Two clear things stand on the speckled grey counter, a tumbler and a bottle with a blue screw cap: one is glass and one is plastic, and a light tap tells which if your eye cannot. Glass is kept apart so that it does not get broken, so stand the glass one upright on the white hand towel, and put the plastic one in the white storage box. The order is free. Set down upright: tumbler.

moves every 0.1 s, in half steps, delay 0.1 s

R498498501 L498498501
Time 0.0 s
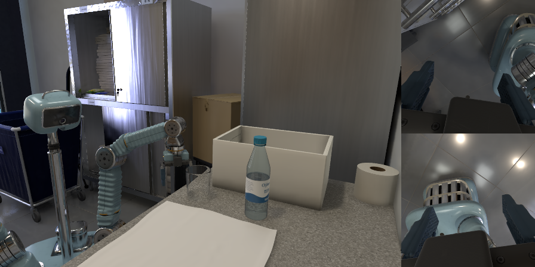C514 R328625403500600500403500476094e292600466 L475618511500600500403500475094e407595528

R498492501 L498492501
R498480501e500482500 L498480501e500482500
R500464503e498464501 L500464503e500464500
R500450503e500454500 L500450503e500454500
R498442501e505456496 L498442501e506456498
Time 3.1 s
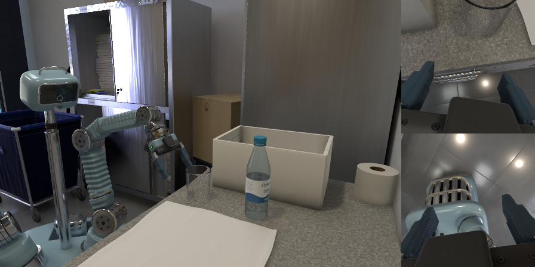C514 R328603403500600500403500476094e292578466 L481593476549577459427511433094e384576529

L538492443474496494500
L529496465485498496500
L511496487493500497500
hold
hold
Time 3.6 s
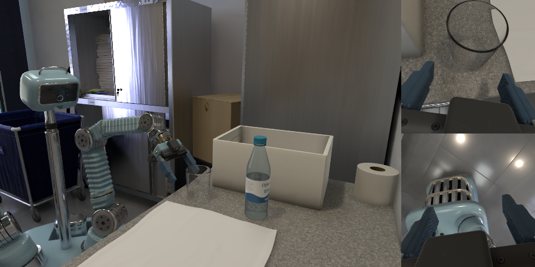C514 R328603403500600500403500476094e292578466 L487592465554566447430501429094e387576530

hold
hold
hold
L500496503
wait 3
L522496479e519494482
L543498457497500500500
L551500451
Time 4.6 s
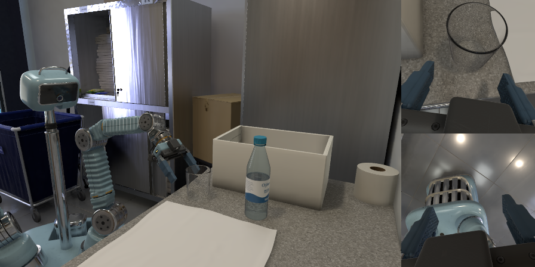C514 R328603403500600500403500476094e292578466 L489591463554565447430501429094e388575529

L544498458
L534496465
L526496474
L514496485499500498500
L505496496
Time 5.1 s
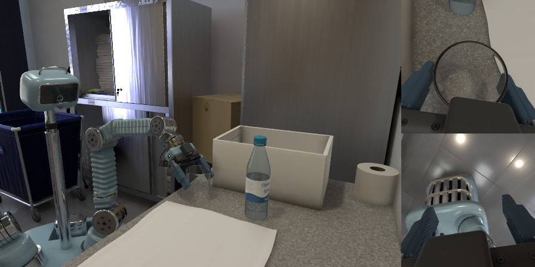C514 R328603403500600500403500476094e292578466 L500592452554565447430500429094e401573523

hold
L500496503499500498460
L498498501500500500460
L498498501500500500460
L498496501500500500460
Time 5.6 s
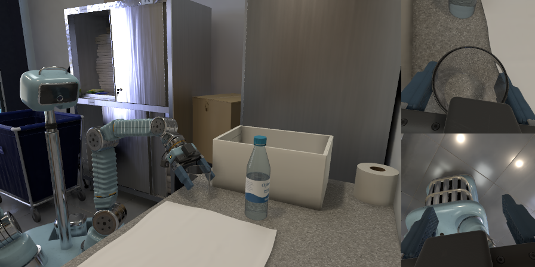C514 R328603403500600500403500476094e292578466 L500592452555564446430500429083e401573523

L498494501500502500490
L501478494499506498490
L503464490497508500490
L501472492497506500500
L499484498499504498500
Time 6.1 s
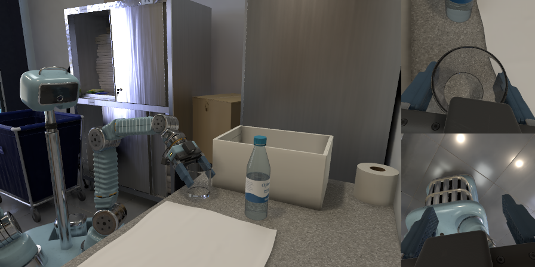C514 R328603403500600500403500476094e292578466 L501588450553564444427500431082e404573523

L498492501
L500496503500500500500
hold
hold
hold
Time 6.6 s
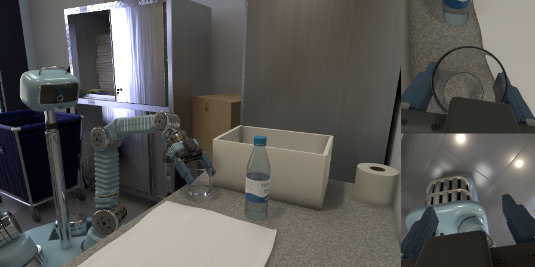C514 R328603403500600500403500476094e292578466 L501587450552564443426500432082e405573523

L501490484500512500500
L506486461500526500500
L511484430499530498500
L511486409498528497500
L499490395499518498500
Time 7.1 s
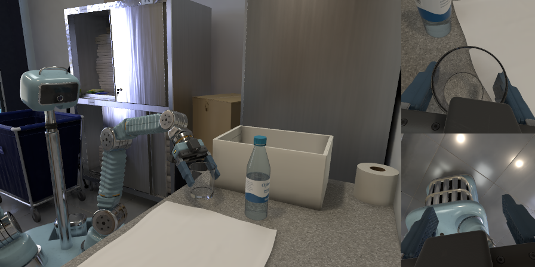C514 R328603403500600500403500476094e292578466 L503585439542564436416501446082e415574522

L484494396
L464498402498494501500
L447502415498486501500
L435510431500484500500
L437518447500488500500
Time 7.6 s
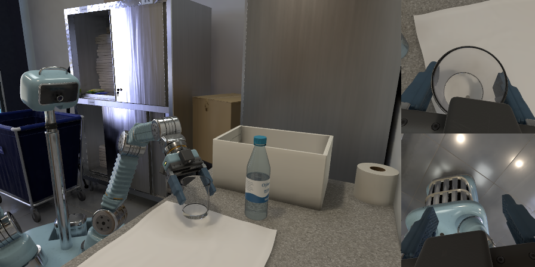C514 R328603403500600500403500476094e292578466 L496586414542564436417500445082e432578516

L451518466
L466512480
L481504491500500500500
hold
hold
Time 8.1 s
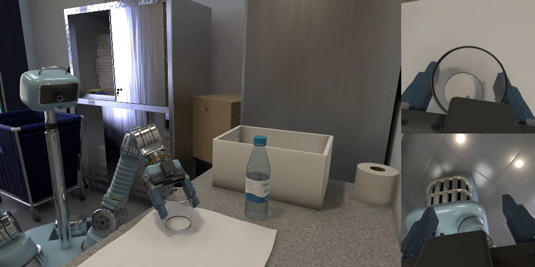C514 R328603403500600500403500476094e292578466 L487591407545564438419500441082e434579514

hold
L498498501500500500511
hold
hold
hold
L488492518500498500500
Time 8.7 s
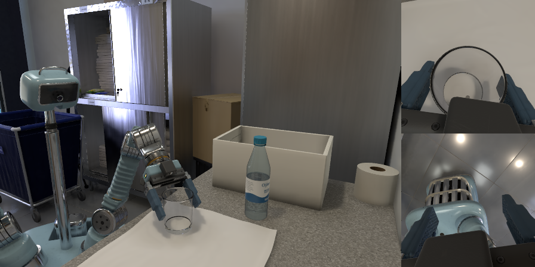C514 R328603403500600500403500476094e292578466 L487591407545565438419500441093e435579514

L472482543504492499500e431478517
L462464554503490498500e414476520
L464452546498490494500e425482519
L481440531490492493500
L504434519486496491500
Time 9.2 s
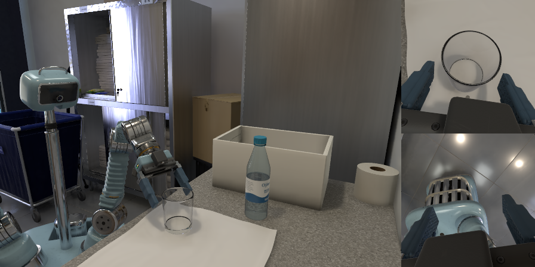C514 R328603403500600500403500476094e292578466 L480585415550564441423502437093e419574518

L531432519483494487500
L557436528484490484500
L576440537483486483500
L586440541483486483500
L589440542483486483500
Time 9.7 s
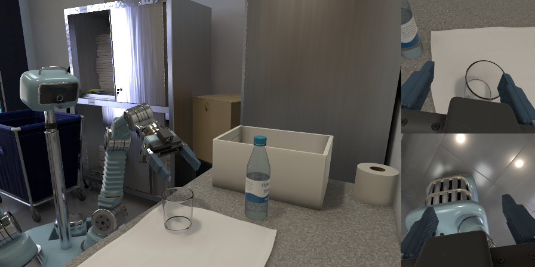C514 R328603403500600500403500476094e292578466 L490569422561549438428502431093e416574520

L592442542483488483500
L595446540483488480500
L597450536482488481500
L594458524483488483500
L586470510486492483500
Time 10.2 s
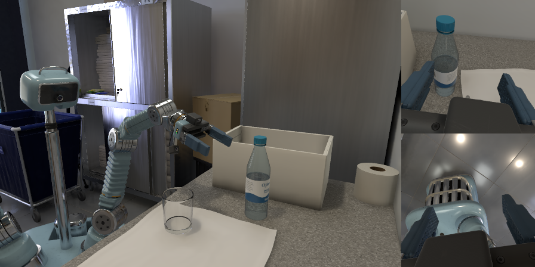C514 R328603403500600500403500476094e292578466 L515555432574529439436501423093e423575519

L563482502489496488500
L529492499
hold
hold
hold
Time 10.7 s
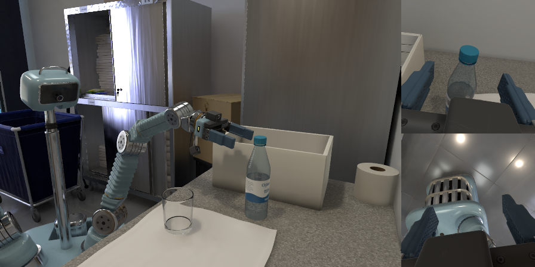C514 R328603403500600500403500476094e292578466 L528551433578518440439500421093e431577517

hold
hold
hold
L496494501
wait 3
L526498484498500497490
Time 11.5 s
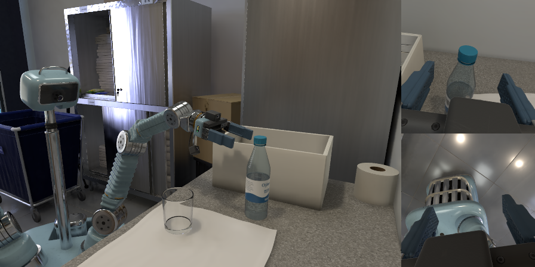C514 R328603403500600500403500476094e292578466 L528551432578518440439500421093e431577517

L551498468496500495479
L559500462
L548496468498500497489
L539496472
L531496478
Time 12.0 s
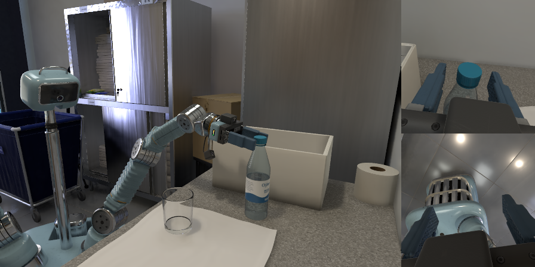C514 R328603403500600500403500476094e292578466 L540551425578515440439500421062e447584511

L516496488
hold
L497494502
L498496501500500500465
L498496501
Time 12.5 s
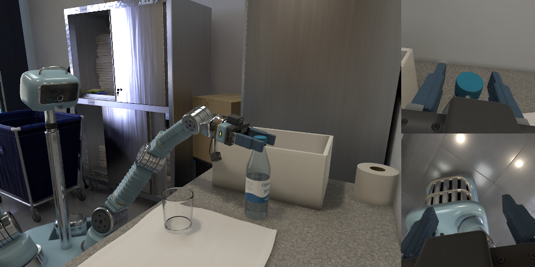C514 R328603403500600500403500476094e291578466 L543551422578515440439500421062e452588505

hold
hold
hold
hold
L495494504
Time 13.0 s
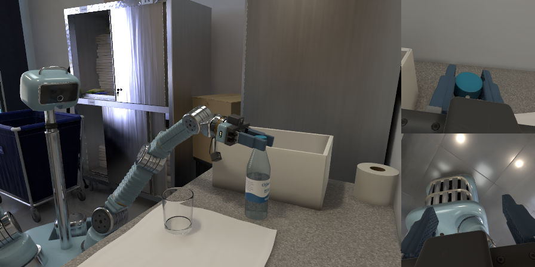C514 R328603403500600500403500476094e291578466 L543551422578515440439501421035e452589505

L491484509499498498500
L484472516
L478462521498498497500
L478462518
L485474511498500497500
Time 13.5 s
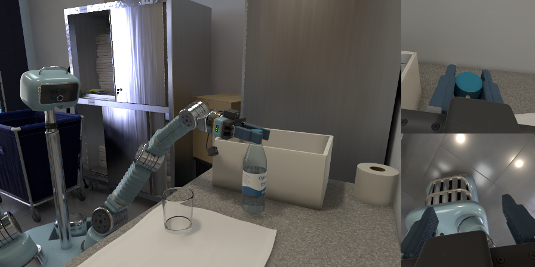C514 R328603403500600500403500476094e291578466 L540547425579514441440501420035e450587506

L492486506
hold
hold
hold
L482468516499498498500
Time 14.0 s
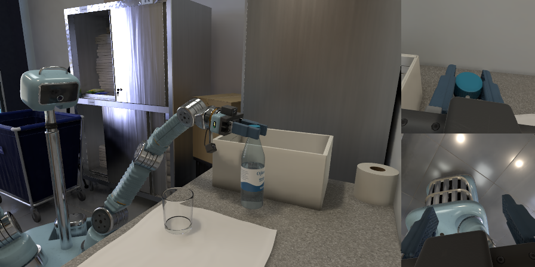C514 R328603403500600500403500476094e291578466 L539545426579512440440501420035e449586507

L465440533496498495500
L451418548494496492500
L450416553494496492500
L448414555493496490500
L449412556492498489500
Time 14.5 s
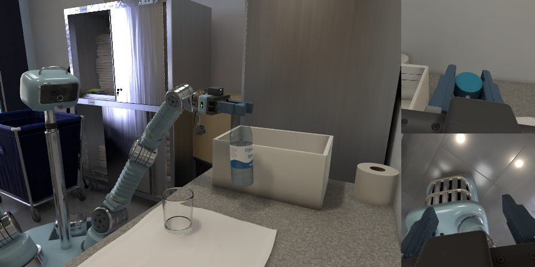C514 R328603403500600500403500476094e291578466 L530529435581507442442501419035e444583508

L449410559489498485500
L453412561488496484500
L461414565487494482500
L473420569489492481500
L495434575488488484500
